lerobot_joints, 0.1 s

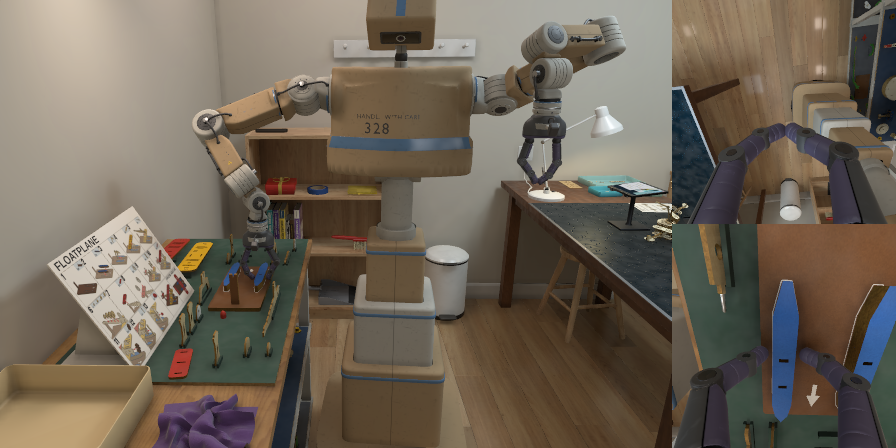R joints 38 72 -89 115 -49 -32 -154, 174 -406 43, -2 -1 -100, 8 -100 1, 33, tips 0 -25 146, 0 24 147. L joints 131 45 -115 114 -84 28 -116, 347 321 393, 0 0 -100, 0 -100 0, 0, tips 0 9 145, 0 -5 146. Torso joints 606. Base. Camera 1553 -27 667, -94 -10 -31, -10 99 -1
{"right_j1.pos": 38.2, "right_j2.pos": 72.0, "right_j3.pos": -89.1, "right_j4.pos": 114.6, "right_j5.pos": -49.0, "right_j6.pos": -31.9, "right_j7.pos": -153.9, "right_grip.pos": 26, "right_thumb_x.pos": 0.0, "right_thumb_y.pos": -24.9, "right_thumb_z.pos": 145.6, "right_index_x.pos": 0.0, "right_index_y.pos": 24.3, "right_index_z.pos": 146.5, "left_j1.pos": 131.4, "left_j2.pos": 45.3, "left_j3.pos": -115.0, "left_j4.pos": 114.3, "left_j5.pos": -83.9, "left_j6.pos": 27.7, "left_j7.pos": -115.8, "left_grip.pos": 0, "left_thumb_x.pos": 0.0, "left_thumb_y.pos": 8.6, "left_thumb_z.pos": 144.9, "left_index_x.pos": 0.0, "left_index_y.pos": -4.9, "left_index_z.pos": 145.9, "t1.pos": 605.6, "forward.pos": 0.0, "left.pos": 0.0, "turn_left.pos": 0.0}

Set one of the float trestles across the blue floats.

{"right_j1.pos": 39.9, "right_j2.pos": 73.8, "right_j3.pos": -87.7, "right_j4.pos": 117.6, "right_j5.pos": -52.8, "right_j6.pos": -31.1, "right_j7.pos": -148.0, "right_grip.pos": 26, "right_thumb_x.pos": 0.0, "right_thumb_y.pos": -24.7, "right_thumb_z.pos": 145.6, "right_index_x.pos": 0.0, "right_index_y.pos": 23.7, "right_index_z.pos": 146.7, "left_j1.pos": 131.4, "left_j2.pos": 45.3, "left_j3.pos": -115.0, "left_j4.pos": 114.3, "left_j5.pos": -83.9, "left_j6.pos": 27.7, "left_j7.pos": -115.8, "left_grip.pos": 0, "left_thumb_x.pos": 0.0, "left_thumb_y.pos": 6.5, "left_thumb_z.pos": 144.1, "left_index_x.pos": 0.0, "left_index_y.pos": -0.8, "left_index_z.pos": 145.0, "t1.pos": 605.6, "forward.pos": 0.0, "left.pos": 0.0, "turn_left.pos": 0.0}
